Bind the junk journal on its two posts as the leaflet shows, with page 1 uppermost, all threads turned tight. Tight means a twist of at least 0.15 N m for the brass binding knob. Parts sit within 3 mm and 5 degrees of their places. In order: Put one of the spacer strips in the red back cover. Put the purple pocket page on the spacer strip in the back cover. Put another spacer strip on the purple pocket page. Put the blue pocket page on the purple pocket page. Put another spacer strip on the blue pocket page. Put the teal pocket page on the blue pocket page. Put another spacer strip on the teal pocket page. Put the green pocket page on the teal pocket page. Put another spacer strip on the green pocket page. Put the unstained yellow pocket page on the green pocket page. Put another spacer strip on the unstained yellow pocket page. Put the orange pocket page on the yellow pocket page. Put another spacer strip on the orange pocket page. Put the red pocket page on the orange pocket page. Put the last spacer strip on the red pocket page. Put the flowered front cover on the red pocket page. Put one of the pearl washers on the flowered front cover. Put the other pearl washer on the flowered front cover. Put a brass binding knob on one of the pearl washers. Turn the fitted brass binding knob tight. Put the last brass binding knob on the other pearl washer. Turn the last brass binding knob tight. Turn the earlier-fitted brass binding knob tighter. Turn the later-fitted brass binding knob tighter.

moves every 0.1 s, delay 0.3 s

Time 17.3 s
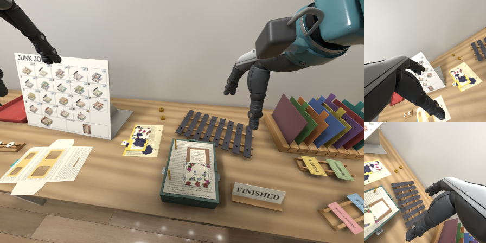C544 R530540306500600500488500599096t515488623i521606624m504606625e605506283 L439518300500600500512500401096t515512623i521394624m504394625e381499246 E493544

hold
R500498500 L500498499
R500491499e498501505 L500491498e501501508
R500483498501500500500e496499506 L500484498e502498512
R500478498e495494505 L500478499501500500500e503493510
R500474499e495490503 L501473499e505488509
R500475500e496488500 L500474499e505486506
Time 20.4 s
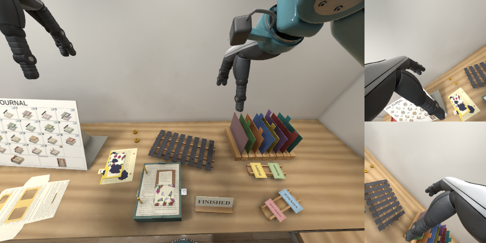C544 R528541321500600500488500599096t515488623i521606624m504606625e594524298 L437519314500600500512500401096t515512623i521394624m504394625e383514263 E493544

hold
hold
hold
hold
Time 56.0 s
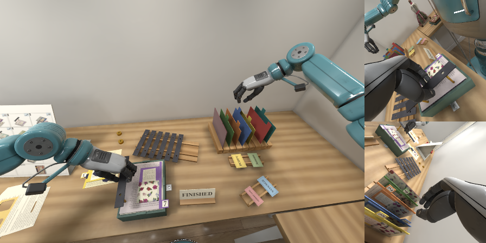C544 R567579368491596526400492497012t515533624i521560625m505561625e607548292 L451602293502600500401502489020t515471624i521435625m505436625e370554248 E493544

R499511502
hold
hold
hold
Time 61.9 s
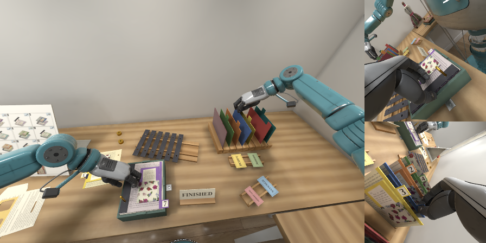C544 R569596372488594533401492487000t515541624i521553625m504553625e604555293 L451613293504600500400504496034t516478625i521429625m504429625e372558248 E493544

R501471500 L518475528500502500500
R502461501499500500500 L527494541500503500500
R502452501 L533508549500504500500e537509549
R502447500 L535513551500504500500e542508548
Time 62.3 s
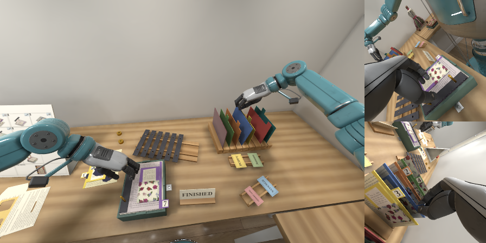C544 R569591372488594533401492487000t515541624i521553625m504553625e604553294 L453599296504600501400504496034t516478625i521429625m504429625e372554252 E493544

R502445500e495471506 L537515550500505500500e546507543
R502445500 L538517548501505500500
R500451490496504500500 L539518546501505500500
R496463473489510499500 L541521543501506501500
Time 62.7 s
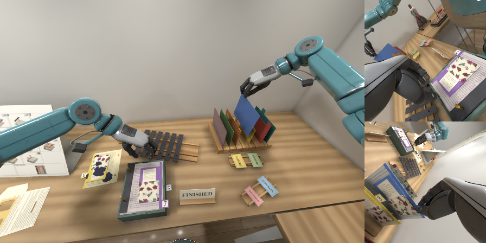C544 R570571372488594533401492487000t515541624i521553625m504553625e604544296 L466600315504600499400504502034t516478625i521429625m504429625e387557272 E493544

R494474459483516498500 L541524536502507501500
R491484451479520498500 L537527525502507500500
R488490448477521499500e525499476 L527527515501505500500
R487494449476522499500e521497479 L513523507501503500500
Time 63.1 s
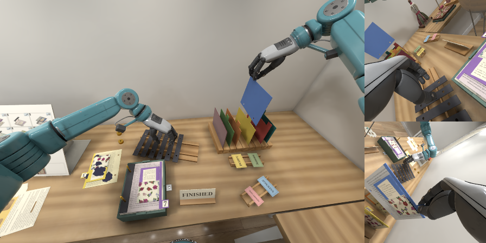C544 R570551367491596527400492494000t515541624i521553625m504553625e604534295 L483607334503600498401504510034t516478625i521429625m504429625e412560287 E493544

R486496451476522498500e517497481 L504516502
R484499454476522498500
R484502457476522499500
R484505459476522499500
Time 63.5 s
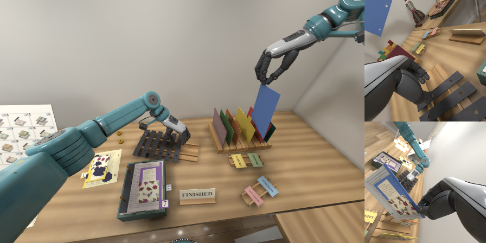C544 R566546345497600497404498527000t515541624i521553625m504553625e614533286 L494618342503600499402503518034t516478625i521429625m504429625e431563291 E493544

R482508462476521499500
R480510465476521499500
R480512467476522499500
R479515469476522498500
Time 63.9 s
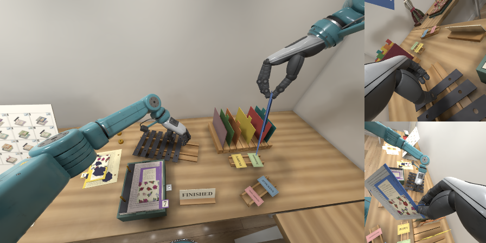C544 R559546324494593465417515554000t515541624i521553625m504553625e619533280 L494619342503600499402503518034t516478625i521429625m504429625e432564291 E493544

R478518472476522498500
R477520474476522498500
R476522476477523499500
R475525478477522498500
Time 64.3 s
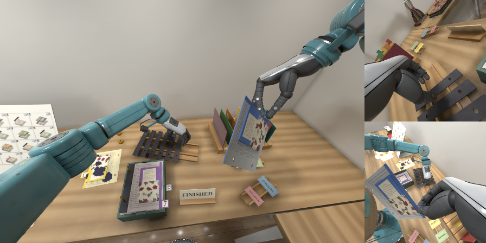C544 R550550309480576439438539568000t515541624i521553625m504553625e622535276 L494619342503600499402503518034t516478625i521429625m504429625e432564291 E493544

R473528481477522498500
R472531483477522498500e501508499
R471533485477522498500e500508501
R470535487477522498500
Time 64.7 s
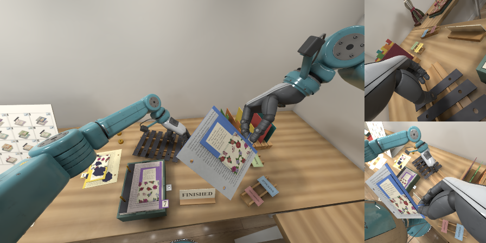C544 R539559298460553426462564567000t515541624i521553625m504552625e623538274 L494619342503600499402503518034t516478625i521429625m504429625e432564291 E493544

R468537489477522498500
R467540491477522498500
R466541493478522498500
R466542495479521498500
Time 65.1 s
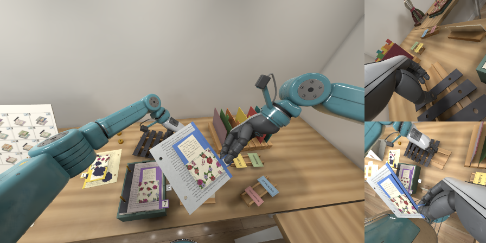C544 R525572291437529428483586549000t515541624i521553625m504552625e623542275 L494619342503600500402503518034t516478625i521429625m504429625e431564291 E493544

R469540497482518498500
R474538498487513499500
R480531499493507499500
R487523499498503499500e489509508
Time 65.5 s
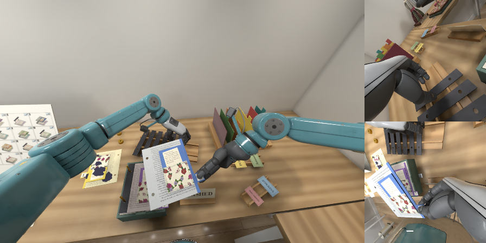C544 R510589288417509445497598521000t515541624i521553625m504552625e617551281 L494619342503600500402503518034t516478625i521429625m504429625e431564291 E493544

R493514500
hold
R500502500
hold
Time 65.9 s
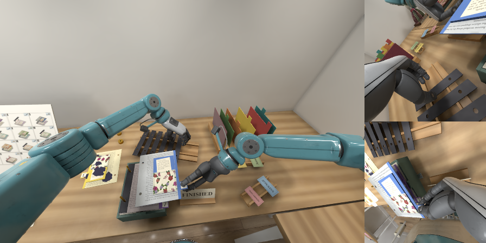C544 R500602288411504455500600508000t516541624i521553625m504552624e611559286 L494620342503600499402503518034t516478625i521429625m504429625e432564291 E493544

hold
R495498499500501501500
R489498498
R482498496500502501500
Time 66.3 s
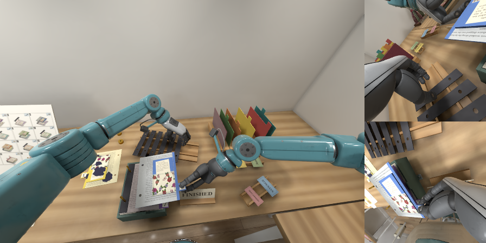C544 R500604288411504455500600508000t516541624i521553625m504552624e610559286 L494620342503600499402503518034t516478625i521429625m504429625e432564291 E493544

R479498496500502501500i499492497m500498499
R479499497
R481501498
R484502499
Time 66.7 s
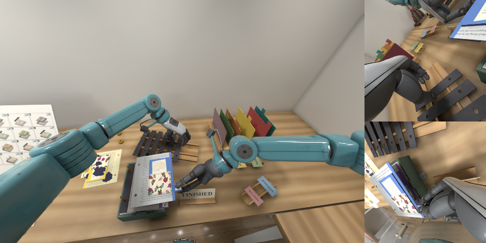C544 R495604287410503457500600508000t516541624i521553625m504552624e607560289 L494620342503600499402503518034t516478625i521429625m504429625e432564291 E493544

R487501499
R493500500
R498500500
hold
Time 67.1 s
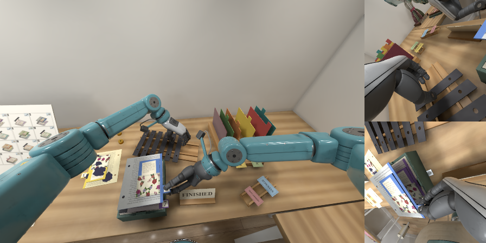C544 R487604286410503457499600508000t516541624i521553625m504552624e601562293 L494620342503600499402503518034t516478625i521429625m504429625e432564291 E493544

hold
R500501500501501501500
hold
R500500500500501500500
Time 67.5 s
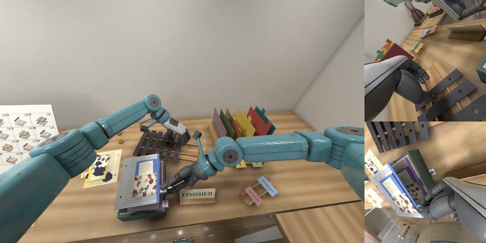C544 R485604286410503458499600508000t516541624i521553625m504552624e599563294 L494620342503600500402503518034t516478625i521429625m504429625e432564291 E493544

R500500500
R500502500
R500504500
R501503500
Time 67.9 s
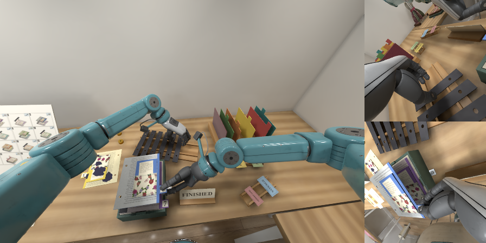C544 R485604286409502459499600509000t516541624i521553625m504552624e599563294 L494620342503600499402503518034t516478625i521429625m504429625e432564291 E493544

R501502500
R500501501
R498501501
R499501500
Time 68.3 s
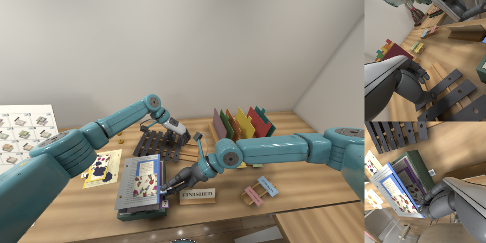C544 R485605286409502459499600509000t516541624i521553625m504552624e599564294 L494620342503600499402503518034t516478625i521429625m504429625e432564291 E493544

R500502498
hold
R500501500
hold
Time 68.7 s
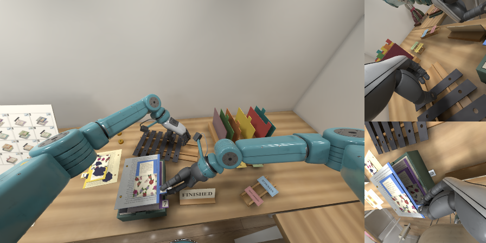C544 R485606287409502459499600509000t516541624i521553625m504552624e599564294 L494620342503600499402503518034t516478625i521429625m504429625e432564291 E493544

R500500501
hold
hold
R500501500500500499500e499496503 L502506499
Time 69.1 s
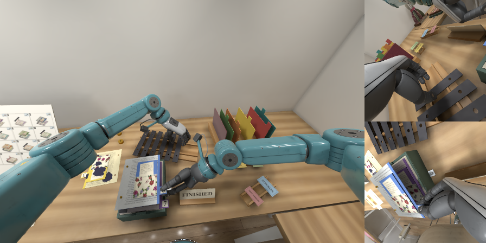C544 R485606286409502459499600509000t516541624i521553625m504552624e599564293 L494620342503600499402503518034t516478625i521429625m504429625e432564291 E493544

R500502500501500498500 L504512499
R500503500501500497500 L504516499
R500505500501500495500t500511496i500491496m500499500 L504515499500500501500
R499506500500500494500 L503512499
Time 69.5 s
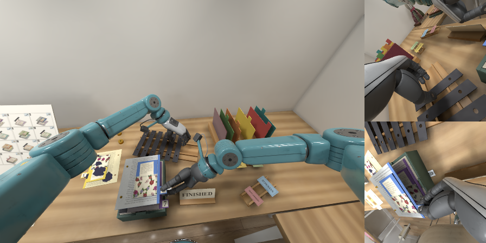C544 R485606286409503459499600509000t516541624i521553625m504552624e599564294 L495621342503600500402503518034t516478625i521429625m504429625e432564291 E493544

R498505501501500494500 L503509499
R499504500501500495500 L502506500
R500503499 L501505500t499500500
R500501499500500499500t500511496i499493497m500497499
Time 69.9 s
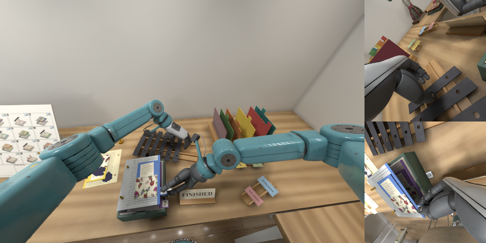C544 R485608286409509459506599510000t515541624i522552625m504553625e597562296 L496627341502600499402502518034t516478625i521429625m504429625e435567290 E493544

hold
hold
Rt500506498i499496498m500499499 Lt500493500i500505500m500505500
Rt501500500i500499500m500501500
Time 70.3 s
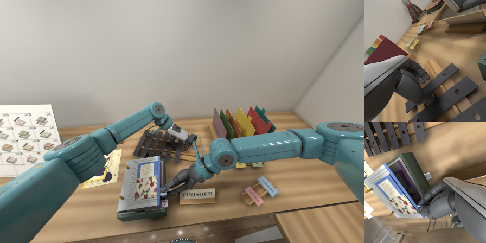C544 R485610286410514459511599510000t515541624i522552625m504553625e595562297 L497629341502600499402502518034t515478625i521429625m504429625e437567290 E493544

R500498500t500499500i500501500 Lt500494500i500505500m500505500
Rt500498500i500501500m500502500 Lt500494500i500505500m500505500
R500498500t500498500i500502500m500503500 Lt500495500i500505500m500505500
R501498501t500497500i500502500m500503500 Lt500497499i500501500m500501500
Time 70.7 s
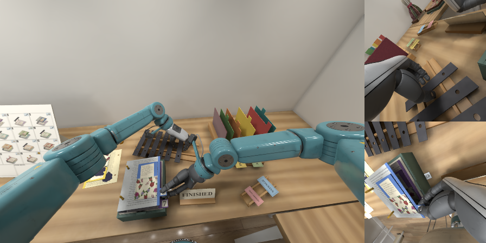C544 R485610286410514459511599510000t515540624i521554625m504553625e595562297 L497629341502600499402502518026t515473625i521433625m504433625e437567290 E493544

R506498503t500495500i500505500m500506500 Lt501493498i499502499m501501499
R513499506 L500499500
R519499509 L501496500t501492498i500505499m500504499
R520497510 L501490500t500493498
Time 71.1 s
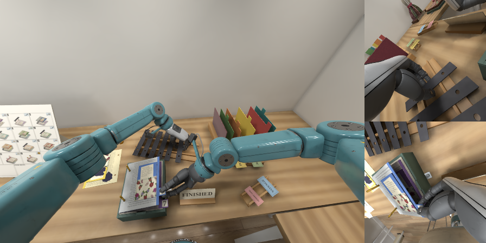C544 R485609286410514459511599510004t516537624i522556625m504556625e596561297 L497628341502600499402502518021t515472625i522435626m504436626e437567290 E493544

R516492508 L500478499
R511485505 L498466498e483484504
R508474503500499500500 L494453492e472480504
R510466505502497500500 L490444484500499500500e464479501
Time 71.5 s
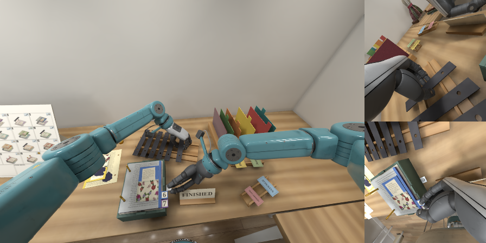C544 R492608290410514459511599511012t515533624i522560625m504561625e602559294 L497626341502600500402502518020t515470625i521435626m504436626e436567290 E493544

R525474513508491499500 L485441477e459478497
R542486521515483499500 L482443471499499499500e459478494
R554494527519478499500 L479454465499498499500e458483490
R558496529521476498500 L478465464
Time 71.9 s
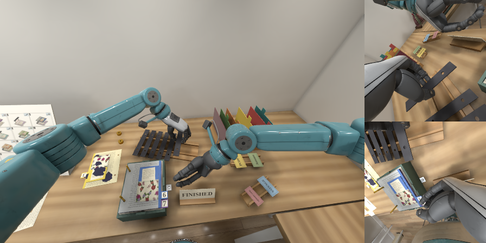C544 R496598292411515458510599512012t516533624i522560625m504561625e606554292 L495608338502600500402502518020t515471625i521435626m504436626e425559291 E493544

R558496527521475498500 L482480471499499500500
R558496526521474498500 L488492480
R558496526522474498500 L494499490
R556495524522474499500e511489486
